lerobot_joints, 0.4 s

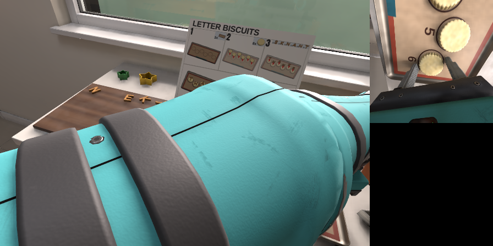R joints 39 5 102 0 73 31, 558 -396 20, 0 1 -100, 94 34 0, 69. Camera 204 -164 448, 73 21 -65, 32 -95 4
{"j1.pos": 38.6, "j2.pos": 5.1, "j3.pos": 102.4, "j4.pos": 0.2, "j5.pos": 72.7, "j6.pos": 31.2, "grip.pos": 63}

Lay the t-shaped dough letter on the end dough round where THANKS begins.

{"j1.pos": 38.5, "j2.pos": 5.1, "j3.pos": 102.5, "j4.pos": 0.2, "j5.pos": 72.6, "j6.pos": 31.4, "grip.pos": 63}
